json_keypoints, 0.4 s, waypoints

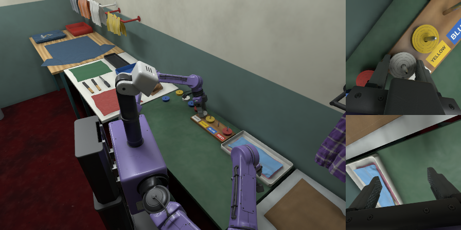R 442 -244 113, 33 9 -94, -94 -9 -34, 93. L 517 303 38, 16 -29 -94, -70 -71 10, 52. Base. Camera -2 -633 887, 25 73 -63, 94 -35 -3
{"right": {"points": [402.5, -255.5, 226.1, 494.8, -239.4, 132.3, 389.1, -249.3, 94.3]}, "left": {"points": [497.3, 337.2, 151.2, 491.8, 276.8, 41.5, 542.1, 328.3, 34.5]}, "base": [0.0, 0.0, 0.000]}

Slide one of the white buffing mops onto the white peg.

{"right": {"points": [402.5, -255.6, 226.1, 494.7, -239.5, 132.3, 389.0, -249.4, 94.4]}, "left": {"points": [497.2, 337.1, 150.7, 487.0, 271.7, 41.7, 547.0, 333.2, 33.3]}, "base": [0.1, 0.0, 0.000]}
